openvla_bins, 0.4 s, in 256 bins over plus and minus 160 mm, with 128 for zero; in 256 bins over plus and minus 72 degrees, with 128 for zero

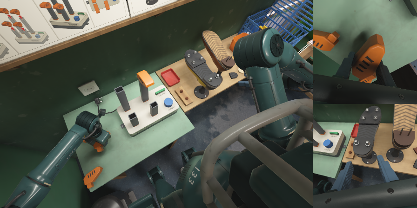R 386 -110 655, -62 -14 77, 61 -71 36, 52. L -259 171 691, -11 53 84, 89 42 -15, 43. Base. Camera 797, 2 -43 -90

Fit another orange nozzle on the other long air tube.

128 128 128 128 128 128 120 148 76 96 165 148 151 72 128 128 128
